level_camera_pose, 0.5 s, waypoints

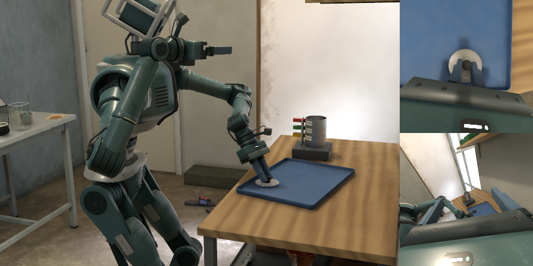R 32 146 1458, 74 7 67, 67 4 -74, 110. L 206 597 1616, 42 83 -38, -68 0 -74, 20. Base. Camera 626, -1 26 97, 100 3 0
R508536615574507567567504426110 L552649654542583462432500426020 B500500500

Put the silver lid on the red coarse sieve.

L554632659542582462432501427000
